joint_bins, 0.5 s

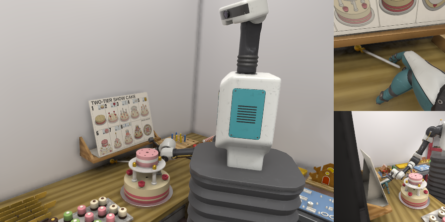R joints 1 25 75 1 -28 80, 501 -458 16, 52 30 -80, 53 -85 2, 96, tips 15 -12 123, 23 106 124, 7 108 125, -10 41 66, -22 39 60. Torso joints 445. Base. Camera 69 837 691, 21 -95 -25, -97 -23 4

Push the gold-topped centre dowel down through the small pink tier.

118 134 147 155 115 86 255 128 128 128 128 128 128 128 127 128 128 128 128 128 128 128 128 128 128 128
